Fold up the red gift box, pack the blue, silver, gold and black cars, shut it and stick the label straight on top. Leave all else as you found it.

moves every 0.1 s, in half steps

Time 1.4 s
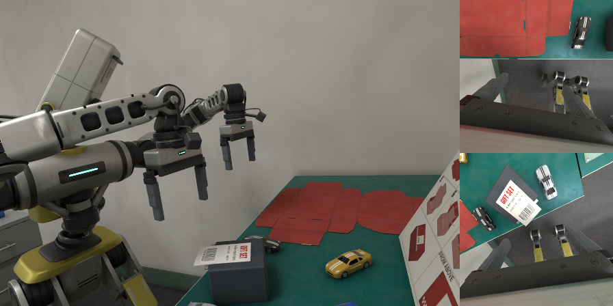C509 R469550397500600500436500423110e408506361 L503548478500600500437500423110e472504542

hold
R500496500 L500496500
R500488500e500488500 L500488500e500488500
R500474500e500474500 L500474500e500474500
R500464500e500464500 L500464500e500464500
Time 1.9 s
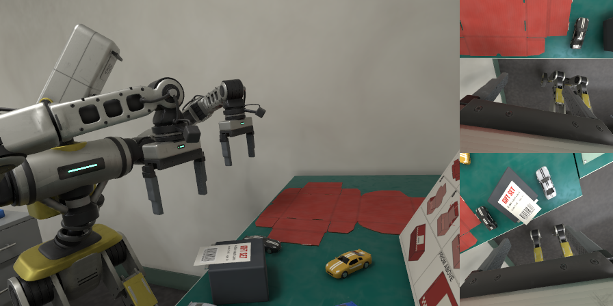C509 R469546397500600500436500423110e408504361 L503544478500600500437500423110e471501542

R500454500e499458502 L500454500e498458499
R500450500e501456503 L500452500e498456499
R500456500e500458500 L500456500e500458500
R500460500e500458500 L500458500e500456500
R500460500e500460500 L500460500e500458500
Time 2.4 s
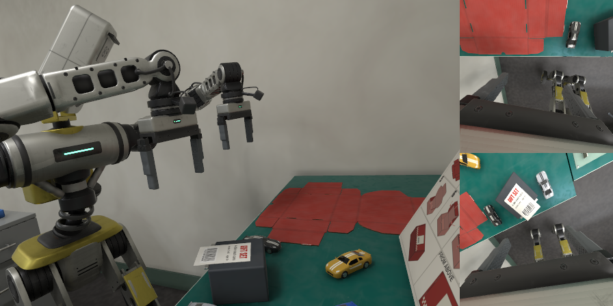C509 R469533397500600500436500423110e408492361 L503531478500600500437500423110e471490542

R500460500e500460500 L500462500e500460500
R500462500e500460500 L500462500e500462500
R500460500e500460500 L500460500e500460500
R500460500e500460500 L500458500e500460500
R500460500e500462500 L500460500e500460500
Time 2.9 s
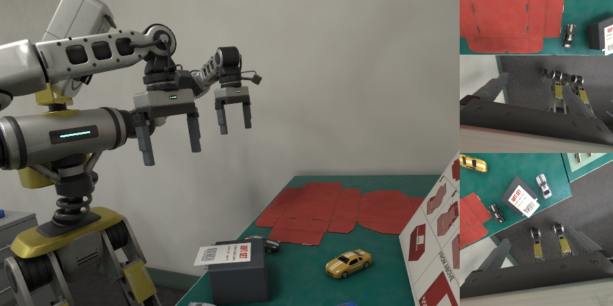C509 R469522397500600500436500423110e408481361 L503520478500600500436500423110e471478542

R500462500e500462500 L500464500e500462500
R500464500e500462500 L500464500e500462500
R500466500e500462500 L500464500e500464500
R500464500e500464500 L500464500e500464500
R500464500e500464500 L500464500e500464500
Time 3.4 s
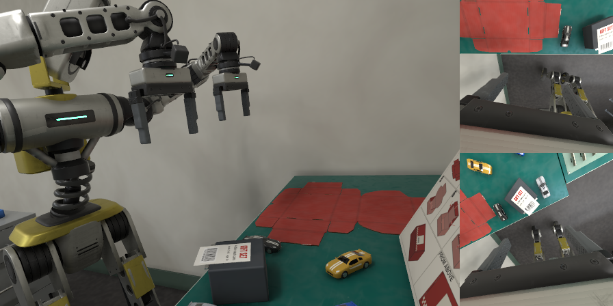C509 R469512397500600500436500423110e408470361 L503510478500600500436500423110e471468542

R500470500e501466498 L500470500e502466501
R500480500e500474496 L500480500e503476502
R500492500 Le502488501
hold
hold
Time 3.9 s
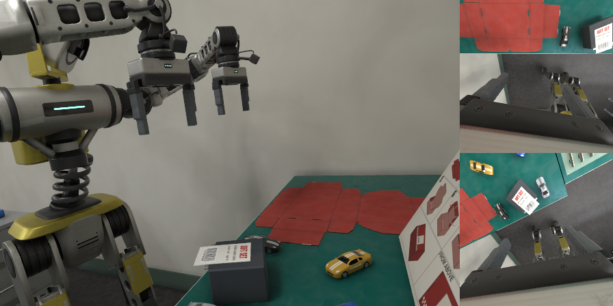C509 R469509397500600500436500423110e408465361 L503507478500600500437500423110e471463542

hold
hold
B499500500
B490500500
B475500500
B460500500
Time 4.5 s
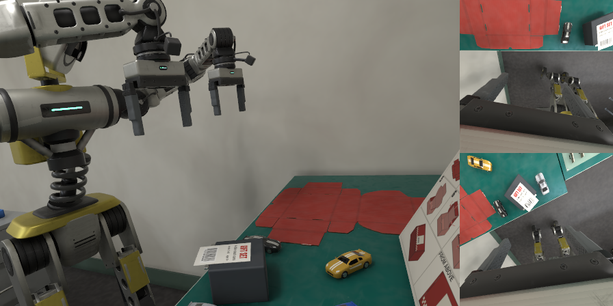C509 R464509401500600500436500423110e404465364 L498507482500600500437500423110e468463545

B450500500
B448500500
B453500500
B464500500
B480500500
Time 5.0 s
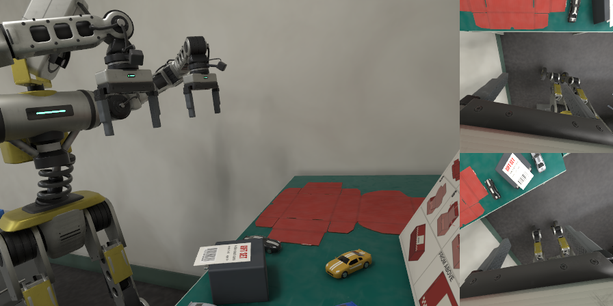C509 R445508417500600500436500423110e384465380 L478506498501600500437500423110e448463561

B494500502
B501500508
B502500517
B501500526
L498498503 B500500535
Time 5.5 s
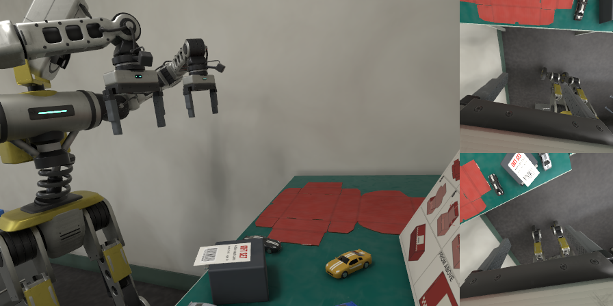C509 R448508422500600500441500419110e388465382 L477506505500600500441500419110e443463566

R501500503 B499500544
B499500552
L499500502 B500500558
L499500502 B500500564
B500500569
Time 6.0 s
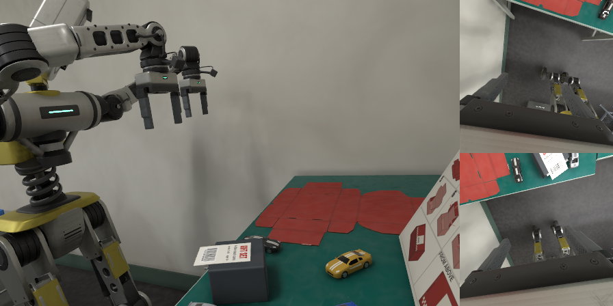C509 R458509444500600500460500408110e406465391 L468507532500600500460500408110e423463583

B500500574
L499500502 B500500577
B500500579
B500500580
B500500580
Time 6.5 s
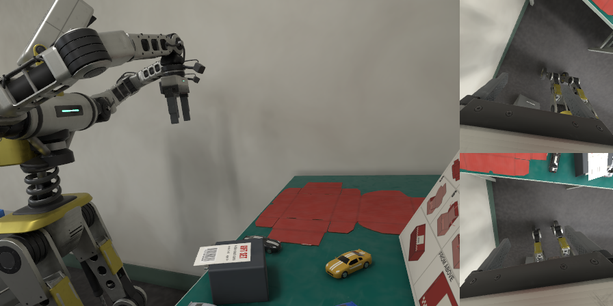C509 R463509477500600500489500401110e429465410 L446507563500600500489500401110e388464598

R499500502 B500500578
B500500576
B500500572
B500500568
R501500498 B500500562
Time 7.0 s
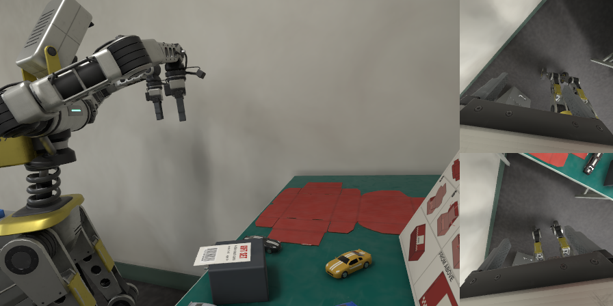C509 R458509507500600500517500401110e444465434 L419507585500600500517500401110e353464603

B500500556
B500500549
B500500541
L503500499 B500500532
R501500498 B500500523
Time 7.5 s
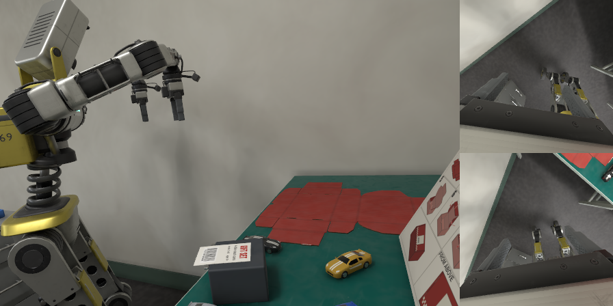C509 R452509523500600500533500405110e450465451 L401507594500600500533500406110e330463600

B500500514
R501500498
B506500496
B515500487
L504500500 B526500479
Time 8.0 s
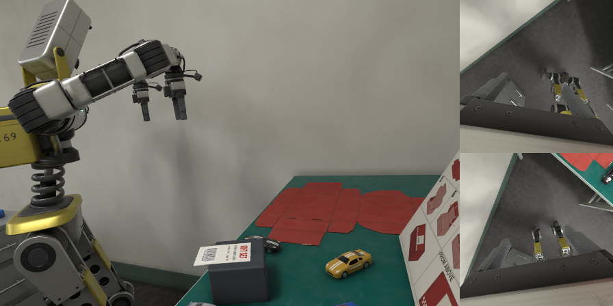C509 R456508523500600500532500405110e453465452 L405506595500600500532500405110e332463601

R506502501 B536499472
L504500500 B545499466
R504500497 B551498460
L504502500 B557498455
B562497451
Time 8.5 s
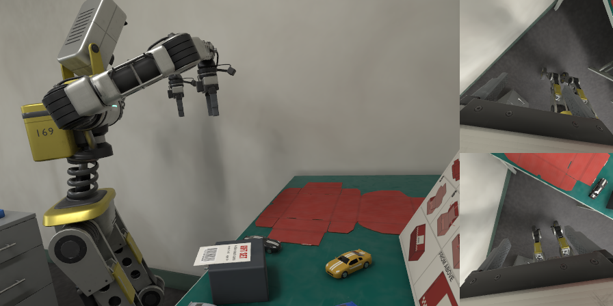C509 R489508514500600500517500401110e473465445 L449506593500600500517500402110e374462610

B565497449
L501500498 B566497448
B566497448
B565496448
B562497451
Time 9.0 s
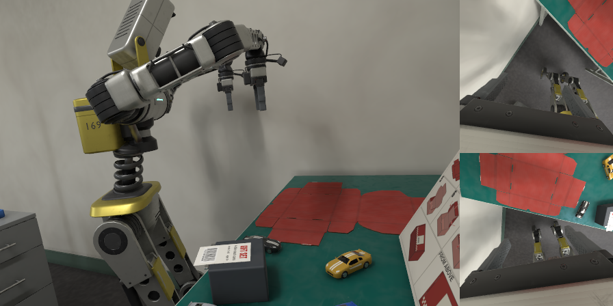C509 R529508496500600500497500400110e500465431 L506507581500600500498500400110e436462612

B557498455
R497500501 B550498460
B543498466
B534499473
B525500480
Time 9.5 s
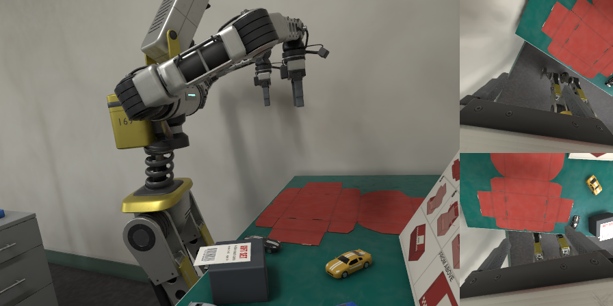C509 R554509479500600500484500401110e518465418 L542507566500600500484500401110e480462606

B515500488
R496498503 L496498503
hold
hold
hold
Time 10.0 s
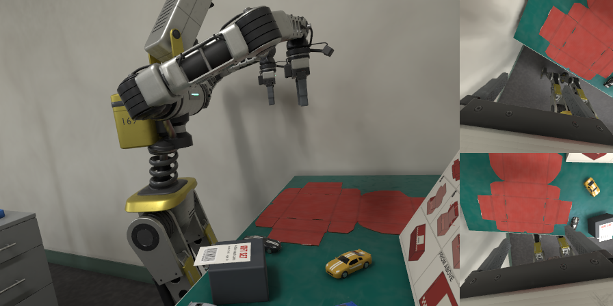C509 R555508478500600500483500401110e520465416 L544506565500600500483500401110e485462605

hold
hold
hold
hold
hold
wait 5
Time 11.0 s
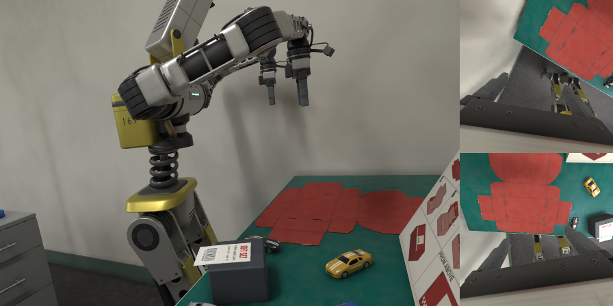C509 R555509478500600500483500401110e520465416 L545506565500600500483500401110e486463605

R504544500499506497495 L499516493497512498475
R509588500498512492491 L498536483491526495460
R511608501498514492500 L497554477490532494460
R511608501498514492500e511546497 L493564476490532492470
R509610500497512494500e509546500 L490566474492534493500
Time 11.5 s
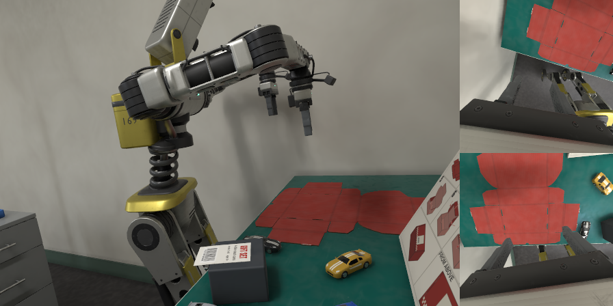C509 R558533478506600497472499404101e522475414 L544519560504600492459494409050e486475608

R509610500498510495495e509548505 L487564474497536494480
R511610501499512493500e506548506 L488562477498536495500
R509610500499512493500e507548513 L488558477500534496490
R508608502498510495500e507554516 L486556481502534497500
R509608500497510494500e503558523 L486552481503536495491
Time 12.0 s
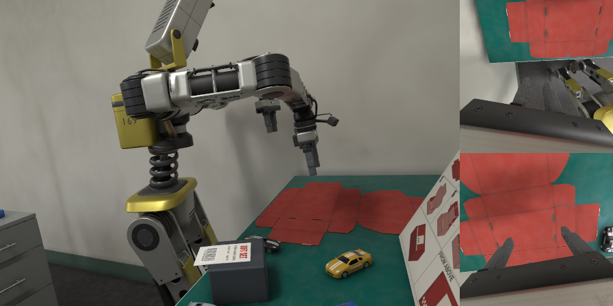C509 R560564478511599495462499407096e524488417 L540535553506599490431497428019e487493609

R509610500498510492500e498560520 L485552478504536497500e502512501
R507608499499510493500e497560521 L485550478505536498491e506516497
R504598500498508495500 L487548479505536498500e507542495
R504582500498506495500 L487550479504536497496
R503546502 L488548477504534497500
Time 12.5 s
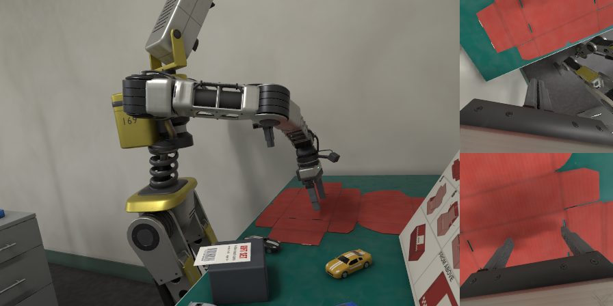C509 R562590478516598492455500411096e523504424 L536549548505600493410501456002e489502608

L486548476504534500495
L487550474506536501500
L487550474504536500500
L487550474504536500500
L488550473504536500500
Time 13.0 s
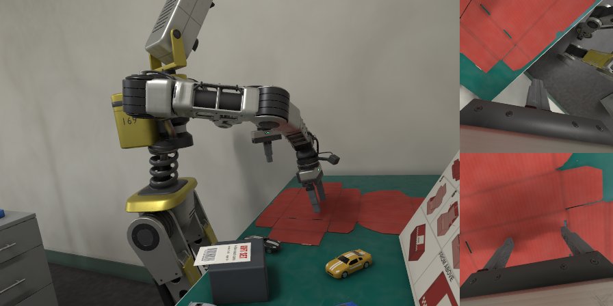C509 R562590478516598492455500411096e523505424 L532563540502600496401502489000e492516603

L489552471504534500500
L489554471504534500500
L489556471504536500500
L488558468503536502500
L489560466502536501500
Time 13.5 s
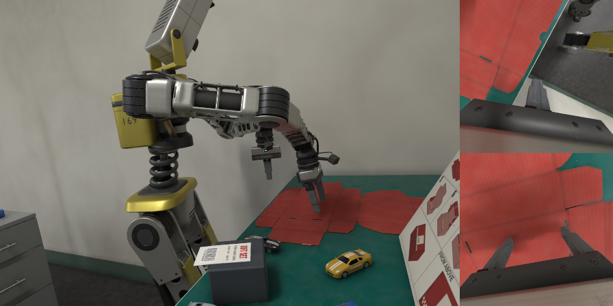C509 R562590478516598492455500411096e523505424 L529579532500600499403501523000e494528596

L492564468502534501500
L494562474502532501500
L496554479500528500500
L498532487500516500500
L499510497500506500500
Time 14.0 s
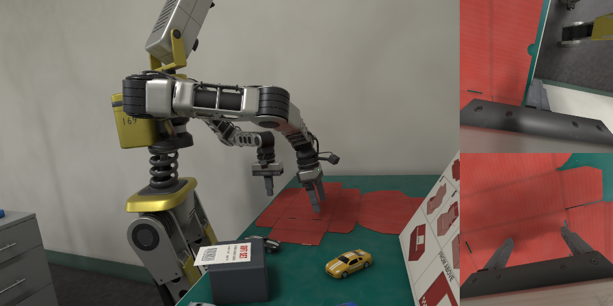C509 R562590478516598492455500411096e523505424 L528592526500600501411500545000e495535590

hold
hold
hold
R498516499 L503510499
R498530499 L505518496
R500538500 L505520496
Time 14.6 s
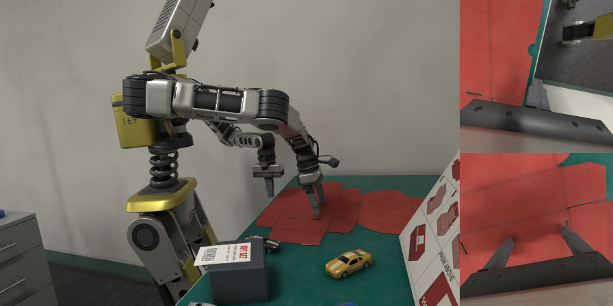C509 R562593478516598492455500411096e523507425 L528594526500600500411500545000e495536590

R500538500 L505514498
R500534500 L509510496
L517506494
L520504493
L517504494
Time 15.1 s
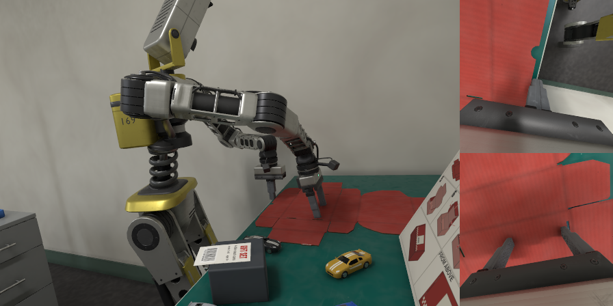C509 R562594478516598492455500411096e522509426 L530595525500600500411500545000e496537588

L511496497
L511488497
L514476496
L516470495
L521466491
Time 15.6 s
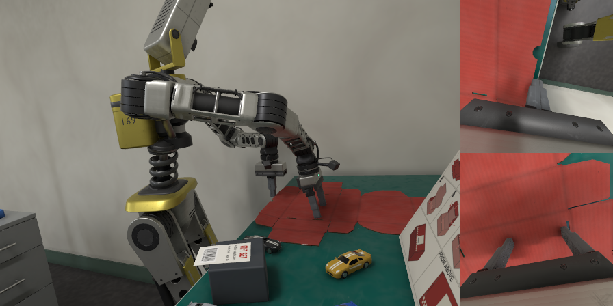C509 R562594478516598492455500411096e522509426 L531592525499600501411498545000e497536588

L526464490
L534462484
L543462480
L555468476
L565482474
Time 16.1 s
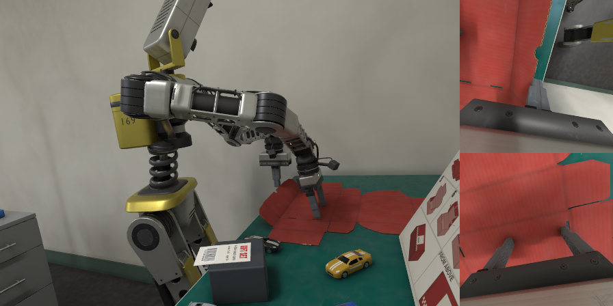C509 R562594478517598492455500411096e522509426 L536581522498600502411498545000e504536584

L575504473
R500534500501500503500 L579526477
L572528481
L567526482
L561532486
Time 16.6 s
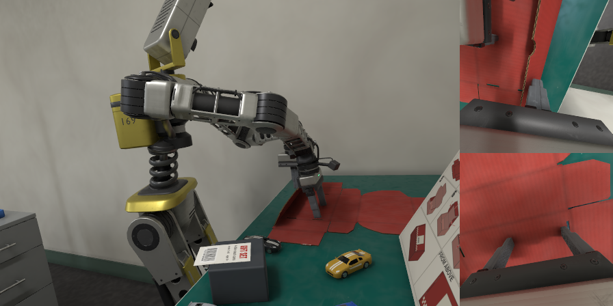C509 R562594478516598492455500411096e522509426 L553585515499600500411499546000e512538573

L557532488
L549530491
R504504500 L494504503501500503500
hold
L491506504500500500500
